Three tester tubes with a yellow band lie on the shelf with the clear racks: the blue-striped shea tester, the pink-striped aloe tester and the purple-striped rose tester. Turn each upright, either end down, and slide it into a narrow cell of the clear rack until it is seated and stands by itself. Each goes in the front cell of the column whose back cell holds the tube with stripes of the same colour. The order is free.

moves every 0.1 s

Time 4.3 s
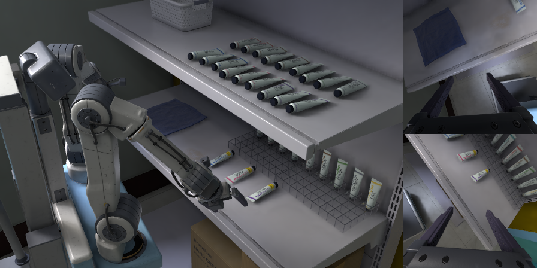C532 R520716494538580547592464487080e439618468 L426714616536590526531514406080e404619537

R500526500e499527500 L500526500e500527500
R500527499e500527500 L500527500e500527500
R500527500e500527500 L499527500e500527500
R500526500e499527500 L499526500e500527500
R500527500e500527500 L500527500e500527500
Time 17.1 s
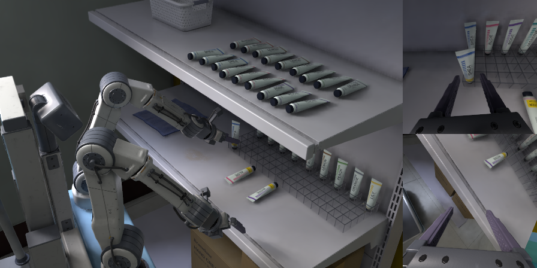C532 R520741494538580547592464487080e437645468 L529730607561557555567500426048e432651558

L487491444494504507500
L495495440491506510500
L504499439490508512500
L510502442490508512500
L514505447491507511500
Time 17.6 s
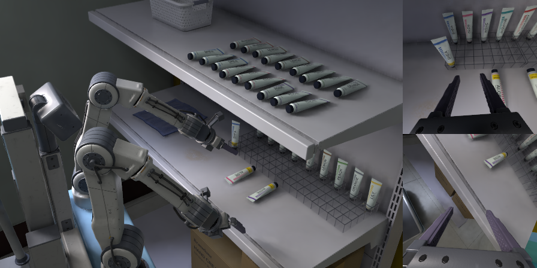C532 R520741494538580547592464487080e437645468 L527727584557570544561500421048e426648552

L515506455492506510500
L514507463494505508500
L513506471
L511506478498502503500
L508504485
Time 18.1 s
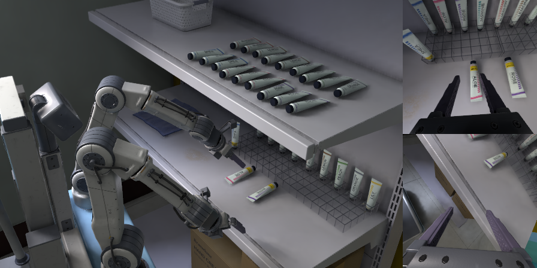C532 R520741494538580547592464487080e437645468 L532730569552578535556500417048e432650550

hold
L502501496
hold
hold
hold
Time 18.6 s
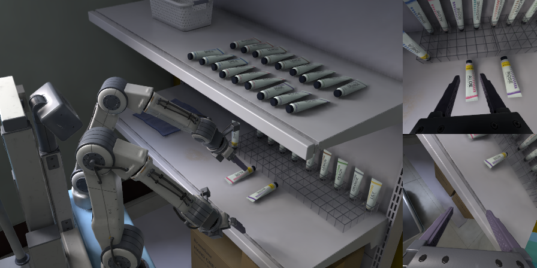C532 R520741494538580547592464487080e437645468 L534731567551579535556500417048e434651549

L503506503500500500497
L506512505500500500494
L509519507
L510522507499500500500
L509523506
